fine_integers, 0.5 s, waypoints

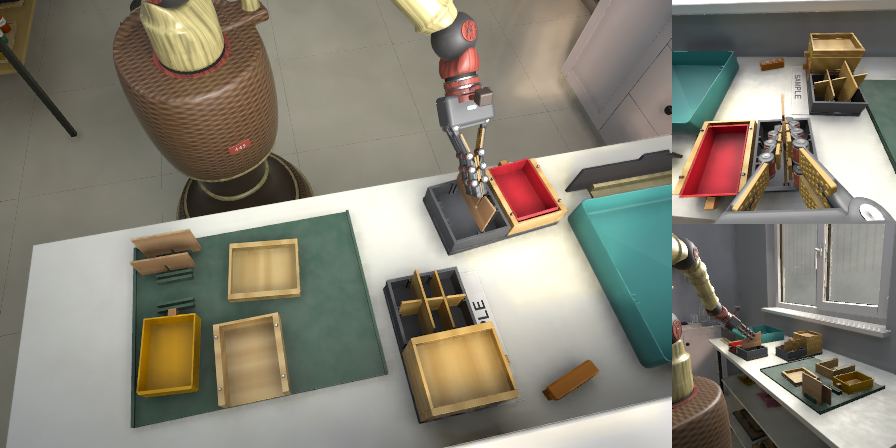R 693 306 129, 73 -22 -65, -28 -96 0, 3. Camera 939 -174 853, -40 25 -88, 55 84 -1
69328,30629,12866,27202,-3938,12541,313

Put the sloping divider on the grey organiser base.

69409,30643,11705,27201,-3928,12570,0
